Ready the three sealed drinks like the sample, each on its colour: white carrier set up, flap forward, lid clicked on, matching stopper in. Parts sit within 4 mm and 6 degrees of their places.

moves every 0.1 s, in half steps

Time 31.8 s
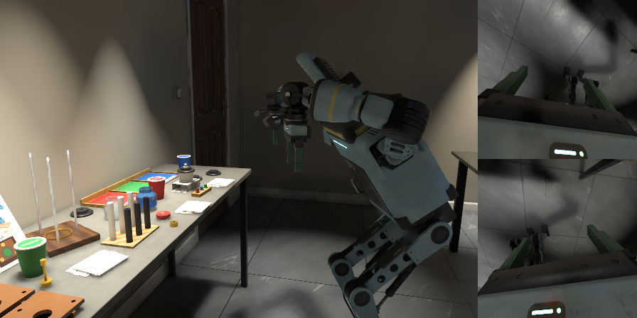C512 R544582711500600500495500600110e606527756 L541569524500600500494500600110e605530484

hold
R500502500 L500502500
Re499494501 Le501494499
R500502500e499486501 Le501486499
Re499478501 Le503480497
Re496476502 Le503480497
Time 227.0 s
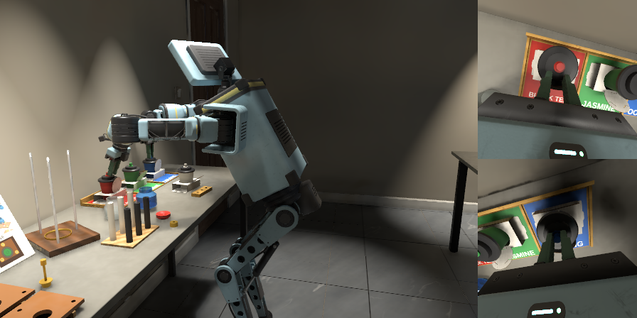C512 R380606739499600500529501596014e451545770 L360605648460591511529501596021e402545568

L534524492501500501500
R501544501 L539534489495500482500e501500496
L542540489489500461500
L539550489483500447500
L528550493483500447500
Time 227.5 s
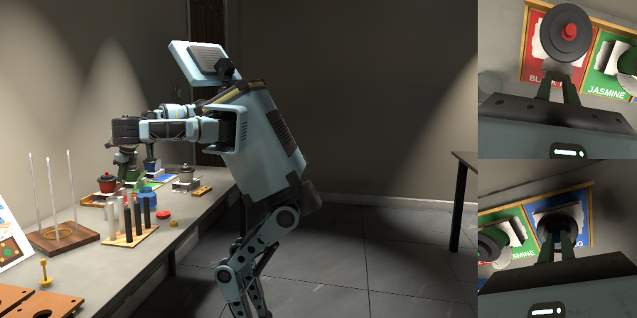C512 R381606739498600500529501596014e451545770 L371612645479598506529500596022e402546568

L518544495486500455500
L511524499493500472500
hold
hold
hold
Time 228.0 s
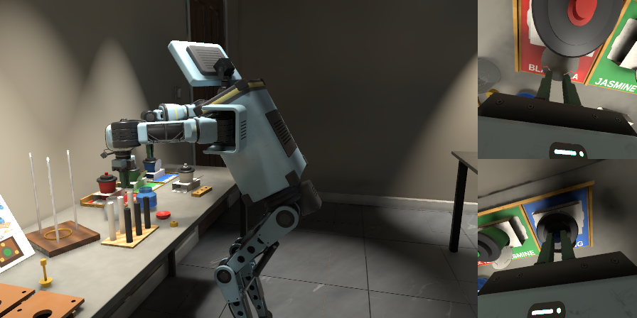C512 R380606739499600500529501596014e451545770 L375618644500600500529500596021e400549573

L496502502
hold
R501532501 L496484502
R501512501 L496450502
R501502501 L507422498e505460488
R500500500 L529414491e509454481
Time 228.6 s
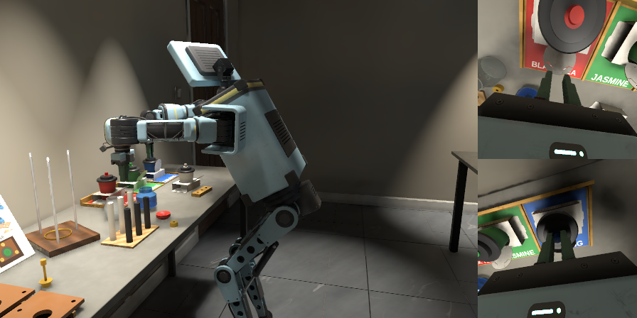C512 R380606739500600500529500596014e451545770 L375609644500600500529500596021e401545571

R500500500500500500508 L561422482e515456468
L595448472
L602470470
L589482472
R503498500503500511500 L563488481
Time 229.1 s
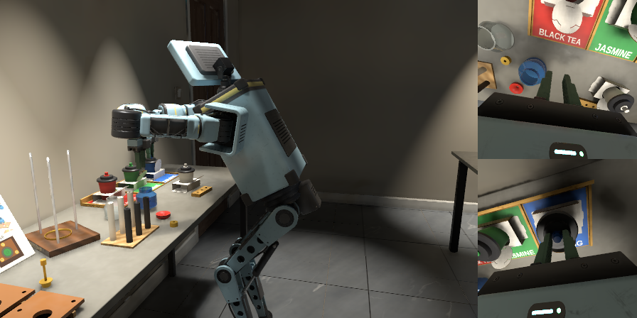C512 R381606739500600500529500596022e451545770 L396595637499600500529500596021e406538560

R508498497510500528500 L529496491
R514498496515500543500
R518498495517498553500
R524498492514498550500e552492547
R529506488509500535500
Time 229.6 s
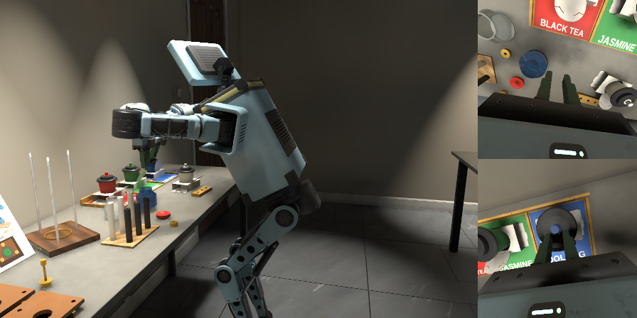C512 R385605738463592512528499596022e463543782 L400594636500600500529500596021e407538559

R533516487
R542528486497500492500
R545536489491500471500
R546542488486500453500
R539542486484500448500
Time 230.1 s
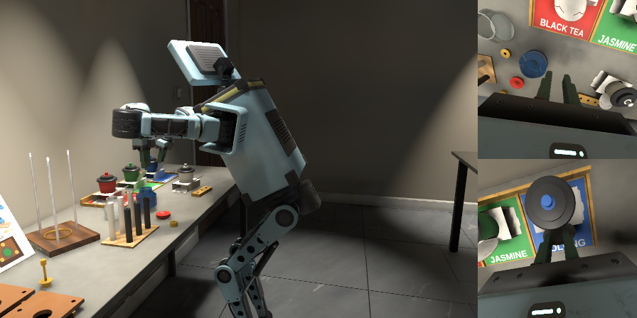C512 R396612735475596508529500596022e464545783 L400594636500600500529500596021e407538559

R532538488485500451500
R522526493488500465500
R511512497e491502492
R503502500500500497500
hold
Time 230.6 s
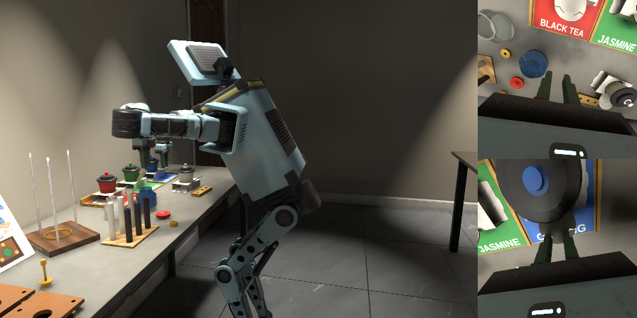C512 R401618733500600500529500596022e460548780 L400594636500600500529500596021e407538559

hold
hold
R500474500
R500446500
R504424498
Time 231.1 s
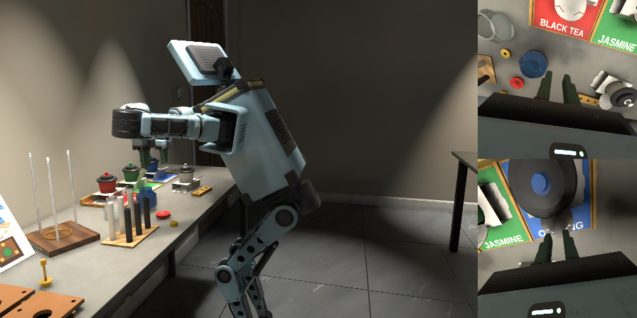C512 R401610733499600500529500596022e461545780 L400594636500600500529500596021e407538559

R514418496e509460505
R545436486500500497500e521462513
R575460476e532476524
R589472472e537480528
R593478474
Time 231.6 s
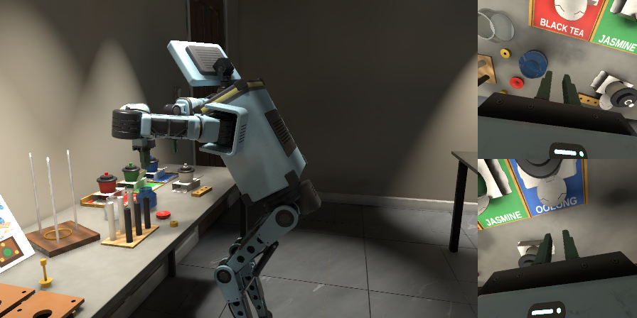C512 R417597728500600500528500596022e467537785 L400594636500600500529500596021e407538559

R577478477
R557486481
R531494490
R511498497
hold
hold
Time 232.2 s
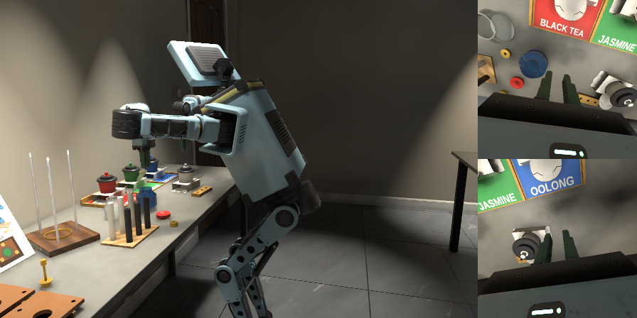C512 R427594725500600500529499596022e472536788 L400594636500600500529500596021e407538559

L478504488504484490540e508502483
L455510478510466480540e514510472
R499502499 L437514471516454474540
L432514468515450471540
L430512467515448471540
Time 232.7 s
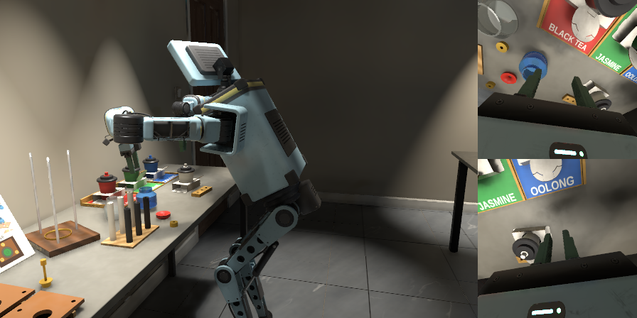C512 R427594725500600500528499596022e472536788 L388597631517598512497488599067e410542553

L430512470515448471527
L429516474517448472500
L429522477517448472500
L432528483515448471500
L437532492515448471500e489524515
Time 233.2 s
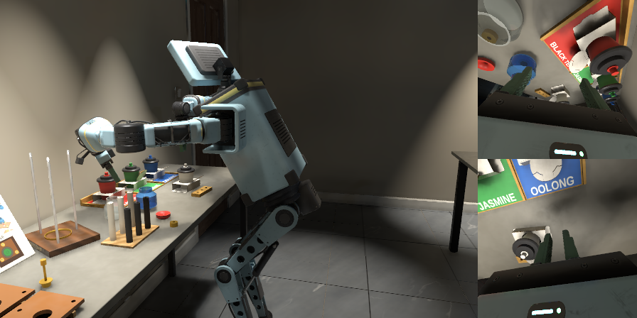C512 R427594725500600500528499596022e472536788 L369602624531587538447483583094e410549552

L441540501515448471500
L441548506517448472500
L443554513517448472500
L446558519517450472500
L451556518514454475500
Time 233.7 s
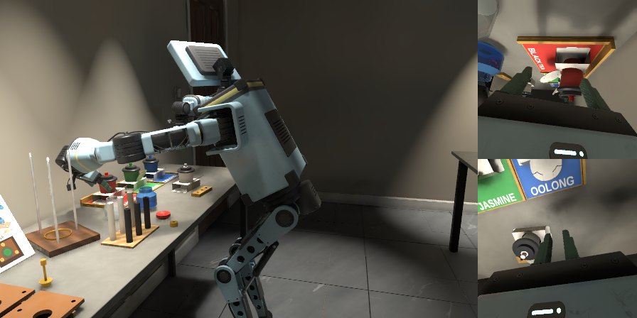C512 R427594725500600500528499596022e472536788 L354615627528571565411493546094e407560558

L460546515512462478500
L476526508506478487500
L492508503503492497500
hold
hold
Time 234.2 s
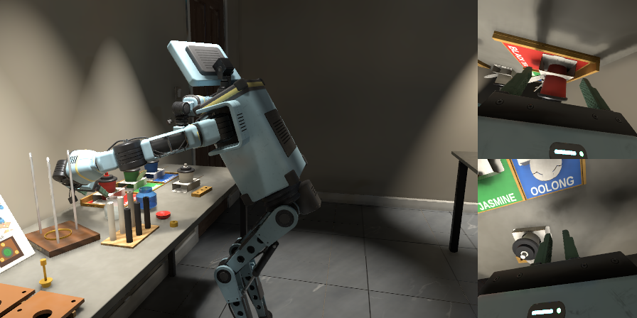C512 R427594725500600500528500596022e472536788 L348621629522564573404500529094e406565562

hold
hold
hold
L503500500
hold
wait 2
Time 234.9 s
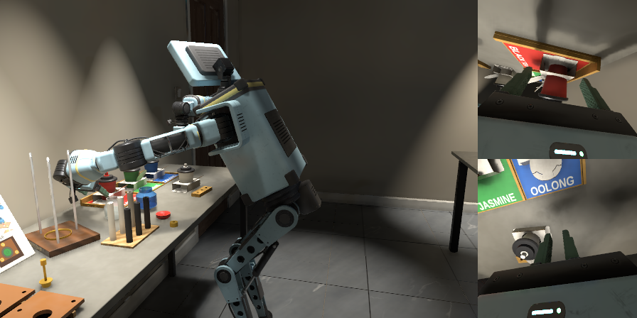C512 R427594725500600500528500596022e472536788 L349621629522565573404500529094e407565562

L502512515500498500500
L505522531
L506526535500498500500e495508514
L505524531500498500500e496506513
L506520527e498508511
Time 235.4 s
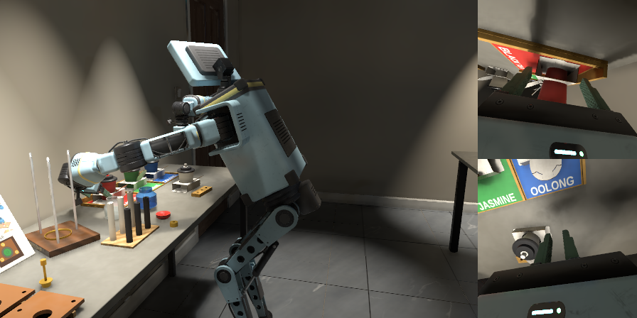C512 R427594725500600500528500596022e472536788 L350626635521564574404500527094e406567564

L507522525e498510511
L506520524
L505520521
L503510511
L502504504
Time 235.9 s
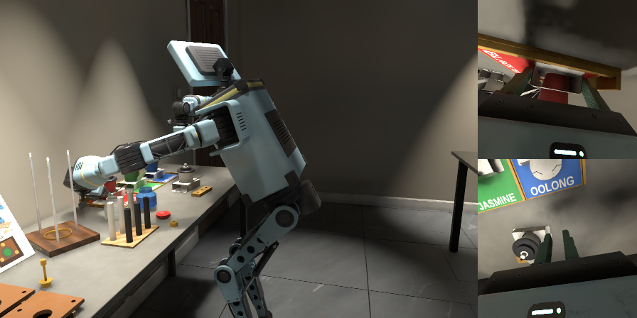C512 R427594725500600500528500596022e472536788 L351631641521564574404500527094e405570567

hold
L500500500500500500488
hold
hold
L500500500500500500497
L500500500500500500497
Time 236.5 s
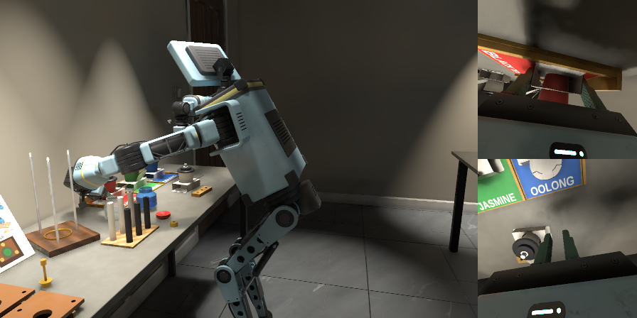C512 R427594725500600500528500596022e472536788 L351631641521564574404500527084e405570567

L500500500500500500497
hold
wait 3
L501500499500502500500
L504500498
L504500498500502500500
